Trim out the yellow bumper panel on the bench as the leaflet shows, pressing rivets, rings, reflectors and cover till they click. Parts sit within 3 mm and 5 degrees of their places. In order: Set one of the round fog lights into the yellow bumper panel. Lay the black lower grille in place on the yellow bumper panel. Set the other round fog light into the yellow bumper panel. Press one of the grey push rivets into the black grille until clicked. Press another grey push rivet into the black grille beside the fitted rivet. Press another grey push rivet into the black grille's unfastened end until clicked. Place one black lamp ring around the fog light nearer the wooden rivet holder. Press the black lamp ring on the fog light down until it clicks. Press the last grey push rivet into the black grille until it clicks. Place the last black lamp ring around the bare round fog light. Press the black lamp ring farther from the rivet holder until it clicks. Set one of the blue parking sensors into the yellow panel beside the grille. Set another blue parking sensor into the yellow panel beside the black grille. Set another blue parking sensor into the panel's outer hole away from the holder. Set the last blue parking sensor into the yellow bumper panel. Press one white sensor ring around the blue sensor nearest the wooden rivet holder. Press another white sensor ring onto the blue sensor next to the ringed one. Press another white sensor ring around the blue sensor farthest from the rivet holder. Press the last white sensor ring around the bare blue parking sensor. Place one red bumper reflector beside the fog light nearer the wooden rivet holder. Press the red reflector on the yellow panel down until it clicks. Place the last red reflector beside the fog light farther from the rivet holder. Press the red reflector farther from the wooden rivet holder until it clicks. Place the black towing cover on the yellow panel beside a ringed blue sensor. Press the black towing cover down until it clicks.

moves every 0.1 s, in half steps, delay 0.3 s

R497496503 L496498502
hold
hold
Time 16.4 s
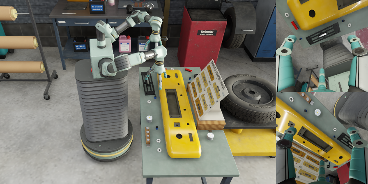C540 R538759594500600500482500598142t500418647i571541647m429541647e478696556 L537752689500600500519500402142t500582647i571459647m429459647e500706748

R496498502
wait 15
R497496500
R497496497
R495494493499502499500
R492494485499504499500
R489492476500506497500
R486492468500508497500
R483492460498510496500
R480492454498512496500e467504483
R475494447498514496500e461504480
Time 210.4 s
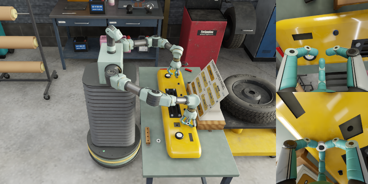C540 R596824552500600500448500586021t500479631i516509632m485509632e527750539 L584808681500600500543500410024t500519632i517490633m483490632e541757737

R470444489t500496499i503502499m498501499 L511498635500458500500m498499500
R441444476t500495500i506504500m494504500 L514504657500450500500
R402456456i506504500m494503500 L514514668500446500500e450520584
R373468443t500498501 L514520671500444500500e450520579
R353482433m497501500 L514532671500444500500e449530570
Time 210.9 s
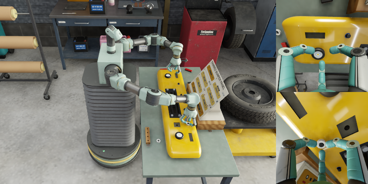C540 R595819551500600500448500586026t500476631i517510632m483510632e526747538 L585807694500600500556500417043t500530633i525485633m475485632e537756746

R344496430t500500501 L514546668500444500500
R344510430 L514564659500446500500
R347520430 L513580645501452499500
R350538433 L508598613501464499500
R360554437 L503604576501476499500
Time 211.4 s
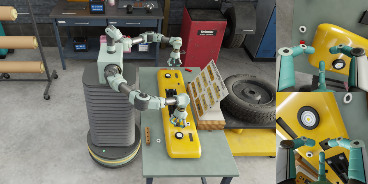C540 R573814540500600500448500586038t500472632i523513632m477513632e505744521 L588812726499600499581500442044t500530632i526485633m474485632e527760762

R387572451 L502594540
R422584467 L499576518
R457580482 L500550506
R480568492
R491544498
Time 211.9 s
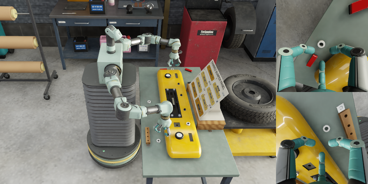C540 R546821527500600500448500586038t500473633i523513632m477513632e479751508 L590829746500600499593500463044t500530632i526485633m474485632e522769766

hold
hold
hold
hold
hold
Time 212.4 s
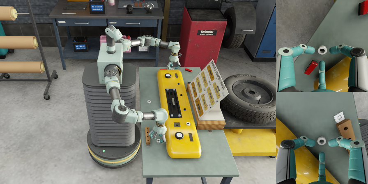C540 R541834525500600500448500586038t500473633i523513632m477513632e475754507 L590836747500600500593500463044t500530632i526485633m474485632e522773766

hold
hold
hold
L497496500
hold
hold
L497498500
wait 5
R501520501e517498502
R503540503e526500505
R503546503e527502506
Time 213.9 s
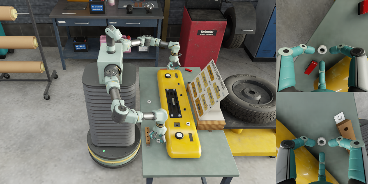C540 R541834525500600500448500586038t500473633i523513632m477513632e475754507 L590836747500600500593500463044t500530632i526485633m474485632e521773766

R500536503e521504503
R499520501e516504504
Re509502502
hold
hold
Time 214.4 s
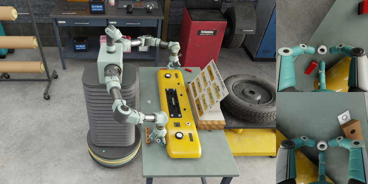C540 R542841525500600500448500586038t500473633i523513632m477513632e478755508 L590836747500600500593500463044t500530632i526485633m474485632e521773766

Rt500505500i497498500m503498500
Rt500506500i496498500m504498500
hold
Rt500503500i496498500m504498500
Rt500502500i496498500m504498500
Rt500503500i496498500m504498500
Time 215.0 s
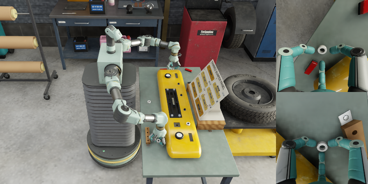C540 R542841525500600500448500586033t500476633i522512632m479512632e478755508 L590836747500600500593500463044t500530632i526485633m474485632e521773766

Rt500503500i500500501m500500501
Rt500502498i495497497m505497497
Rt500509493i485491489m515492489
Rt500516488i477487480m523487480
Rt500517488i477487480m523487480
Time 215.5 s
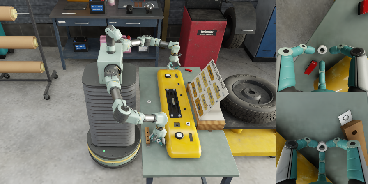C540 R542841525500600500448500586025t500480633i518511633m482510633e478755508 L590836747500600500593500463044t500530632i526485633m474485632e521773766

hold
Rm521486481
Rm520485482
Ri475490481
hold
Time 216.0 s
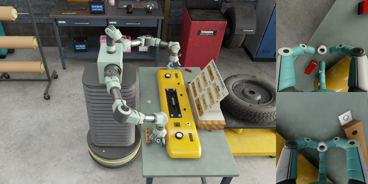C540 R542841525500600500448500586022t500481631i518508631m485511631e478755508 L590836747500600500593500463044t500530632i526485633m474485632e521773766

hold
R499492501
R497484503
R493468507
R491452516
R492430539i475491480m520484481
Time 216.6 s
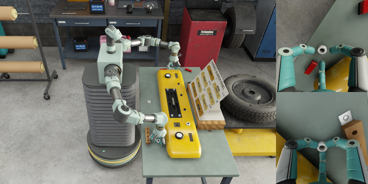C540 R542841525500600500448500586022t500481631i518508631m485511631e478755508 L590836747500600500593500463044t500530632i526485633m474485632e521773766

R500414565
R520406597
R541408621e580456525
R565418639
R583432644
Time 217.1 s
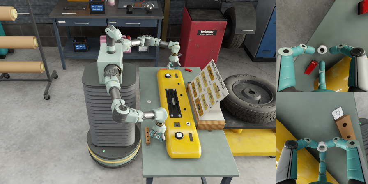C540 R541833529500600500448500586022t500481631i518508631m485510631e476754508 L590836747500600500593500463044t500530632i526485633m474485632e521773766

R595446645
R605456643i474491480m519483481
R612468638
R618474635
R626482629
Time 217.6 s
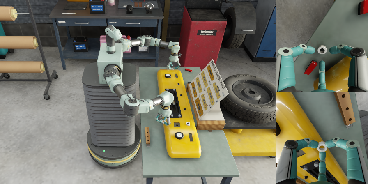C540 R553818553500600500448500586022t500481631i518508631m485510631e495745515 L590836747500600500593500463044t500530632i526485633m474485632e522773766

R631488620
R629494602
R621500578
R600504545
R576506518
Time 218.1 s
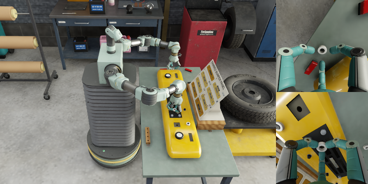C540 R575813579499600500448500586022t500481632i516509631m483509632e522741535 L590836747500600500593500463044t500530632i526485633m474485632e521773766

R547504502
hold
Ri477490481m522484480
hold
hold
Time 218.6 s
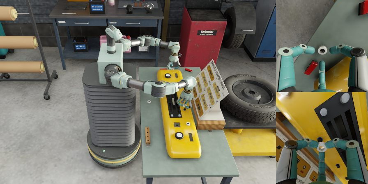C540 R594814589499600500448500586022t500481632i516509631m483509632e535743552 L590836747500600500593500463044t500530632i526485633m474485632e521773766

hold
hold
hold
R496498496
hold
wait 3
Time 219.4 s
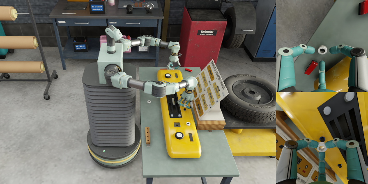C540 R595815588500600500448500586022t500481632i516509631m483509632e535743553 L590836747500600500593500463044t500530632i526485633m474485632e521773766

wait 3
R496512502
R493528502
R493536502
R494536500
R497530500
R497524500
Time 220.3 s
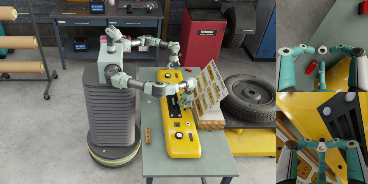C540 R595817588500600500448500586022t500481632i516509631m483509632e535744552 L590836747500600500593500463044t500530632i526485633m474485632e521773766

R497518500
R497508500
hold
hold
hold
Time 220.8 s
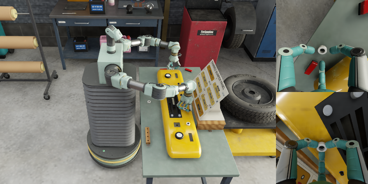C540 R595823588500600500448500586022t500481632i516510631m483509632e536748552 L590836747500600500593500463044t500530632i526485633m474485632e521773766

R497506500
R497514500
R497520500
R499522499
R497528497
R497536497
Ri478487481m523487480
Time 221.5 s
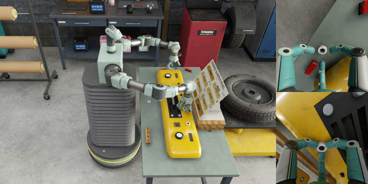C540 R595824589500600500448500586022t500481632i516509631m483509632e536749552 L590836747500600500593500463044t500530632i526485633m474485632e521773766

R497532497
R497516497
R497502497
R496494499
R496490499
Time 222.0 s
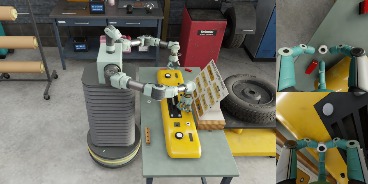C540 R595824589501600500449500586023t500480630i517509630m483510630e536750553 L589836747500600500593500463044t500530632i526485633m474485632e522773766

R496488499
hold
hold
R496490499
hold
